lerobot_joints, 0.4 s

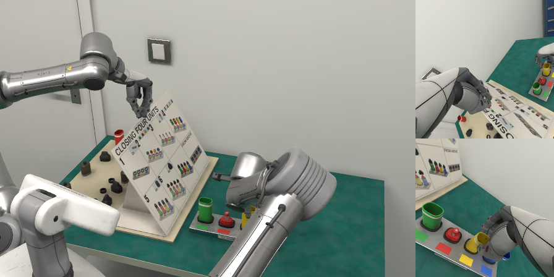R joints 124 33 -123 103 76 -31 85, 681 56 89, -2 0 -100, 92 38 -2, 20, tips 15 31 134, 26 68 135, 6 68 135, -11 46 60. L joints 132 95 -98 118 99 -77 49, 554 363 340, 0 0 -100, -100 0 0, 0, tips 18 -46 134, 25 -58 135, 7 -54 135, -11 -44 65. Torso joints 553. Base. Camera -204 -595 959, 64 59 -50, 68 -73 0
{"right_j1.pos": 124.2, "right_j2.pos": 32.6, "right_j3.pos": -123.0, "right_j4.pos": 102.8, "right_j5.pos": 76.0, "right_j6.pos": -30.6, "right_j7.pos": 85.5, "right_grip.pos": 19, "right_thumb_x.pos": 15.4, "right_thumb_y.pos": 31.4, "right_thumb_z.pos": 133.9, "right_index_x.pos": 26.2, "right_index_y.pos": 67.9, "right_index_z.pos": 135.2, "right_middle_x.pos": 6.3, "right_middle_y.pos": 67.8, "right_middle_z.pos": 135.1, "right_ring_x.pos": -10.8, "right_ring_y.pos": 46.2, "right_ring_z.pos": 60.0, "left_j1.pos": 132.1, "left_j2.pos": 95.0, "left_j3.pos": -98.4, "left_j4.pos": 118.2, "left_j5.pos": 99.1, "left_j6.pos": -76.7, "left_j7.pos": 49.2, "left_grip.pos": 0, "left_thumb_x.pos": 17.9, "left_thumb_y.pos": -46.4, "left_thumb_z.pos": 134.0, "left_index_x.pos": 25.4, "left_index_y.pos": -57.5, "left_index_z.pos": 135.2, "left_middle_x.pos": 6.6, "left_middle_y.pos": -54.0, "left_middle_z.pos": 135.0, "left_ring_x.pos": -10.5, "left_ring_y.pos": -44.4, "left_ring_z.pos": 65.1, "t1.pos": 553.0, "forward.pos": 0.0, "left.pos": 0.0, "turn_left.pos": 0.0}

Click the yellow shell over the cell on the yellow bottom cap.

{"right_j1.pos": 124.0, "right_j2.pos": 32.5, "right_j3.pos": -123.0, "right_j4.pos": 102.7, "right_j5.pos": 75.7, "right_j6.pos": -30.6, "right_j7.pos": 85.7, "right_grip.pos": 6, "right_thumb_x.pos": 16.4, "right_thumb_y.pos": 39.4, "right_thumb_z.pos": 131.9, "right_index_x.pos": 25.2, "right_index_y.pos": 63.9, "right_index_z.pos": 134.2, "right_middle_x.pos": 6.3, "right_middle_y.pos": 63.8, "right_middle_z.pos": 134.1, "right_ring_x.pos": -10.8, "right_ring_y.pos": 45.3, "right_ring_z.pos": 60.6, "left_j1.pos": 131.5, "left_j2.pos": 95.3, "left_j3.pos": -98.6, "left_j4.pos": 117.3, "left_j5.pos": 98.1, "left_j6.pos": -77.1, "left_j7.pos": 49.7, "left_grip.pos": 0, "left_thumb_x.pos": 16.9, "left_thumb_y.pos": -43.5, "left_thumb_z.pos": 134.0, "left_index_x.pos": 25.4, "left_index_y.pos": -61.5, "left_index_z.pos": 135.2, "left_middle_x.pos": 6.6, "left_middle_y.pos": -59.0, "left_middle_z.pos": 135.0, "left_ring_x.pos": -10.5, "left_ring_y.pos": -44.4, "left_ring_z.pos": 67.1, "t1.pos": 553.2, "forward.pos": 0.1, "left.pos": -0.1, "turn_left.pos": 0.0}
